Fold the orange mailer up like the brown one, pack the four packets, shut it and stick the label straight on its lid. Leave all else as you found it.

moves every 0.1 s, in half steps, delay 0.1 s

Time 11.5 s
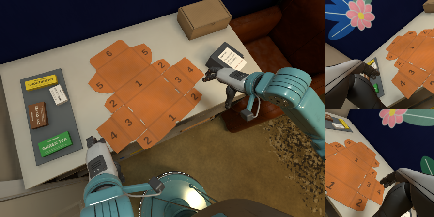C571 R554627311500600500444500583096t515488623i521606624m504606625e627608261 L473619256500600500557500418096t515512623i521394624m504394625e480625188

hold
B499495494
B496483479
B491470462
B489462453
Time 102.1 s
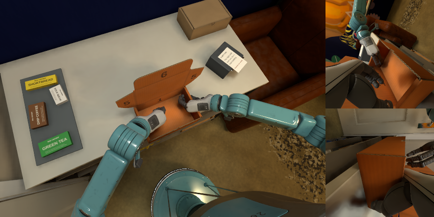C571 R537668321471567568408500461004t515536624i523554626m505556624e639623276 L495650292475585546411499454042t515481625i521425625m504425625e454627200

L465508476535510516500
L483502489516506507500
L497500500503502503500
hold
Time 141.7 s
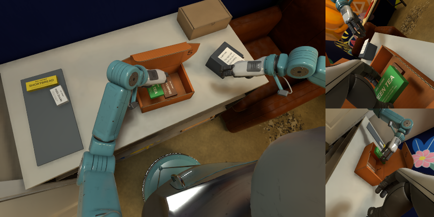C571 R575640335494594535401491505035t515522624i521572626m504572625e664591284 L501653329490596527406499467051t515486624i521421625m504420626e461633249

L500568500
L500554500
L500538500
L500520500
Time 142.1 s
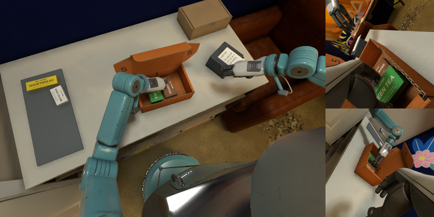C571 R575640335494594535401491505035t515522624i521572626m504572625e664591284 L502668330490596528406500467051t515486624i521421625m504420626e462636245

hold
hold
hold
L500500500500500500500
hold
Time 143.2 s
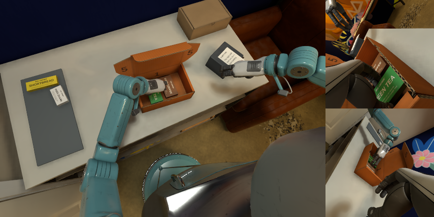C571 R575640335494594535401491505035t515522624i521572626m504572625e664591284 L502670330491595529406500467052t515488625i521420626m504421626e463636244

Lt500501500i500498500m500498500
Lt500502500i500498500m500497500
Lt500504500i500496500m500494500
Lt500504500i500495500m500493500
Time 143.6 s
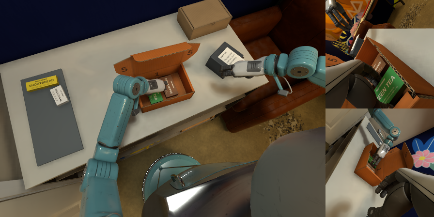C571 R575640335494594535401491505035t515522624i521572626m504572625e664591284 L502670330491595528406500467056t515490625i521418625m504418626e463636244

hold
Lt500501500m500498500
hold
Lm500501500
L500498500
L500468500
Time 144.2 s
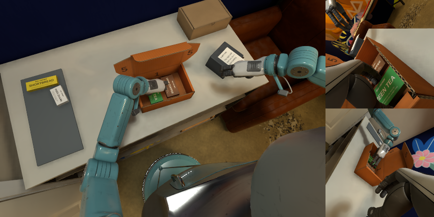C571 R575640335494594535401491505035t515522624i521572626m504572625e664591284 L502670330490595528406500467065t515493625i521414625m504413626e463636245

L500430497499500501500
L499410496499498501500
L493410493499496499500
L465432479499482499500
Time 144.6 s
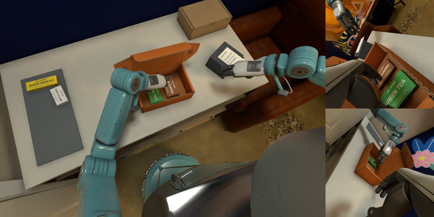C571 R575640335494594535401491505035t515522624i521572626m504572625e664591284 L501656329490595528406500466064t515493625i521414625m504414626e460633249

L429458463500466500500
L402480450500452500500e463516432
L388490445500446500500e466516421
L384494449500444500500e468510422
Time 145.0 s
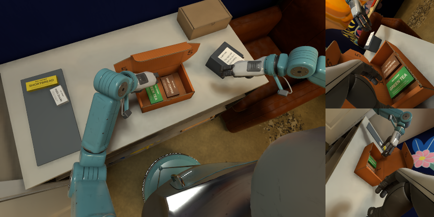C571 R575640335493594535401491505035t515522624i521572626m504572625e664591284 L485647321483596524418501442064t515493625i521414625m504414626e453635236

L381494457499446501500e470502433
L380496476499448501500
L378498494499450501500
L377500515500454500500
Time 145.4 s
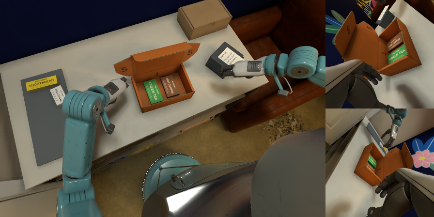C571 R575640335494594535401491505035t515522624i521572626m504572625e664591284 L460646313475596516447500415064t515493625i521414625m504414626e447635225

L376500531500456500500
L375500542499458501500
L374500546500458503500
L374500546501458501500
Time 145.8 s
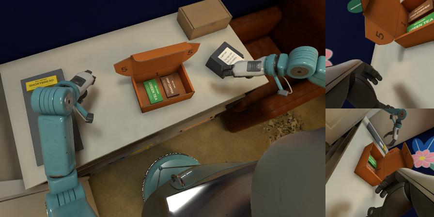C571 R575640335494594535401491505035t515522624i521572626m504572625e664591284 L436646318473596508473500404064t515493625i521414625m504414626e443632229

L375500548501458501500
L375500548501460501500
L375500548500460503500
L375502548500460503500
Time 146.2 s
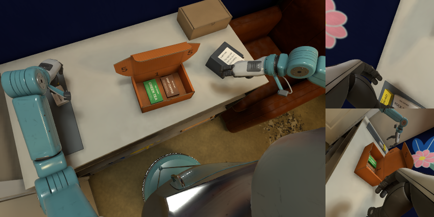C571 R575640335494594535401491505035t515522624i521572626m504572625e664591284 L409646327472596499503500400064t515493625i521414625m504414626e440625239

L381504548501460501500
L412526537501470501500
L452550520500484503500
L482546510
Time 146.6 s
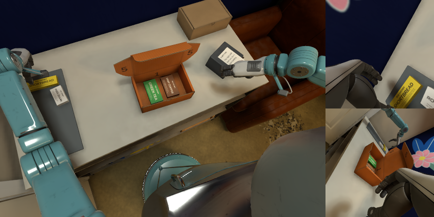C571 R575640335494594535401491505035t515522624i521572626m504572625e664591284 L384650335473596491532499405064t515493625i521414625m504414626e438613255

L496520504
hold
hold
L501524499t500499500i500501500m500502500
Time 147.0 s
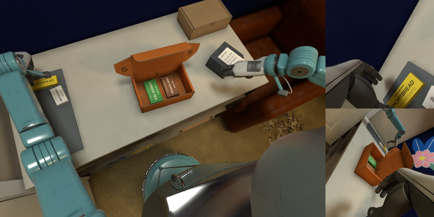C571 R575640335494594535401491505035t515522624i521572626m504572625e664591284 L383654336472596490532500405064t515493625i521414625m504414626e438613255

L504546496m500501500
L506554494t500494500i500504500m500502500
L503546497t500501500i501500500m501500500
L501544499t500496500i500503500m500503500
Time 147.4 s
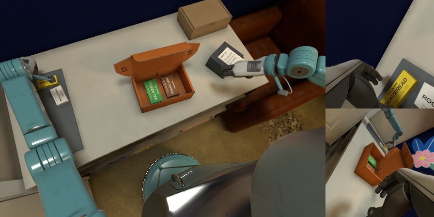C571 R575640335494594535401491505035t515522624i521572626m504572625e664591284 L384663335472596490532500405060t515490625i521416625m504415626e439615255

L501538499t500499500i500501500m500502500
L501524499t500496500i500503500
Lt500500499i500499500
Lt500501500i500499500
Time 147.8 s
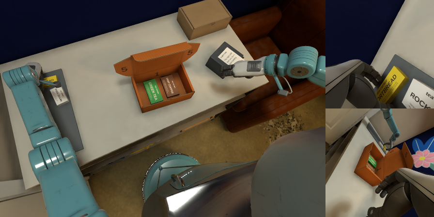C571 R575640335494594535401491505035t515522624i521572626m504572625e664591284 L384669335472596490532500405057t515489625i521417626m504417626e440615255

hold
Lt500497500i500503500m500503500
Lt500495500i500505500m500505500
Lm500506500
Lt500496500i500505500m500506500
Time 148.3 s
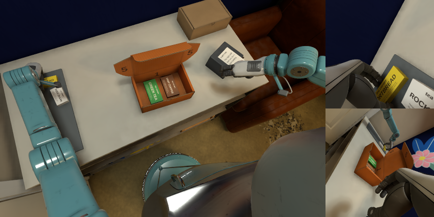C571 R575640335494594535401491505035t515522624i521572626m504572625e664591284 L384669335472596491532500405050t515486624i521420626m504421626e440615255

Lt500496500i500505500m500506500
Lt500496500i500505500m500506500
Lt500496500i500505500m500506500
Lt500496500i500506500m500506500
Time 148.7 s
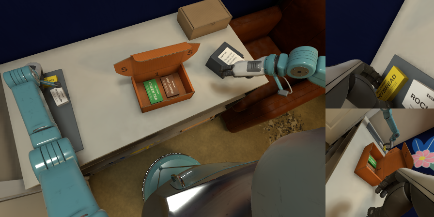C571 R575640335494594535401491505035t515522624i521572626m504572625e664591284 L384669335472596491532500405041t515482624i521424626m504428626e440615255

Lt500501500i500506500m500501500
Lt500501500i500506500m500500499
Li500506500
Li500507500
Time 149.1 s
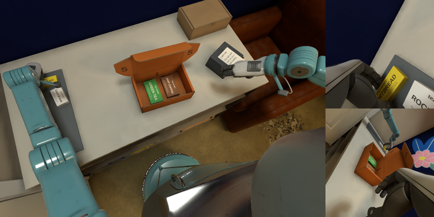C571 R575640335494594535401491505035t515522624i521572626m504572625e664591284 L384669335472596491532500405039t515483625i521430626m504429625e440615255

Lt500494499i500503499m500502500
L500502500t501489498i500505498m500504499
Lt501485498i500507498m500505499
Lt501487498i500508498
Lt501492499i500506499m500503499
hold
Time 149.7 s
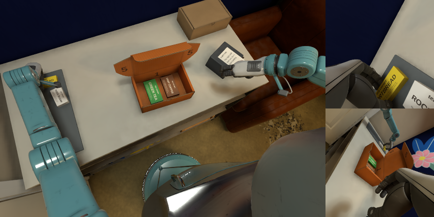C571 R575640335494594535401491505035t515522624i521572626m504572625e664591284 L384669335472596491532500405035t515481624i521431626m504431625e440615255

hold
L500460500
L500418500
L506402497500502500500t500491499
L521414493500506500500t500489498i500507498
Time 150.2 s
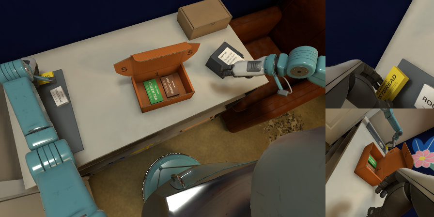C571 R575640335494594535401491505035t515522624i521572626m504572625e664591284 L385656335472596491532500405036t516481624i521431626m504431625e438615253

L552438482500516500500t500488498
L585462472500528500500i500508498m501504499
L612484462499538499500e516554442
L626496456499542499500
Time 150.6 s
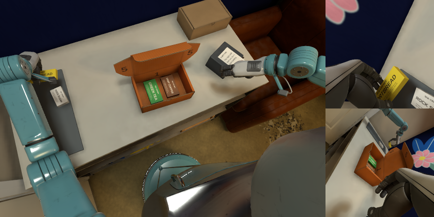C571 R575640335494594535401491505035t515522624i521572626m504572625e664591284 L401646330470595496514501401035t515481624i522431625m504431625e439623244

L632500454499544499500m500504499
L632500454499544499500
L633500455499544499500
L633502455499544499500
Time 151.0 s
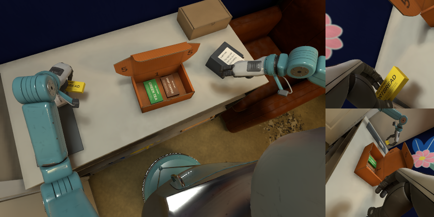C571 R575640335494594535401491505035t515522624i521572626m504572625e664591284 L425646322470595504486500401035t515481624i522431625m504431625e442629234

L633502458499544499500
L632500462499544499500
L632500476500546497500
L630500492500544497500e530514516
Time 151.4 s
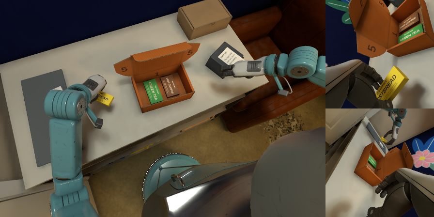C571 R575640335494594535401491505035t515522624i521572626m504572625e664591284 L453646314473595513456500410035t515481624i522431625m504431625e446634226

L629500513499544499500e535510541
L627498531499544499500t502490498i499506498m500503499e538504561
L626500544499544499500t502491499i499505499e542496571
L626498552501544499500t502490499i499506499e547492578
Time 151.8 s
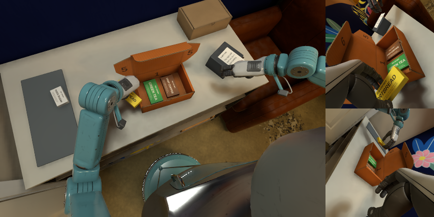C571 R575640335494594535400491505035t515522624i521572626m504572625e664591284 L480646318479596520429499429035t516481624i521431625m504431625e452636234

L626496555501544499500t501488498i500507498m500504499e542482582
L624498554500542500500t500488498i500508498e520462585
L616506551500540500500e503448582
L600518544500534497500e501448572
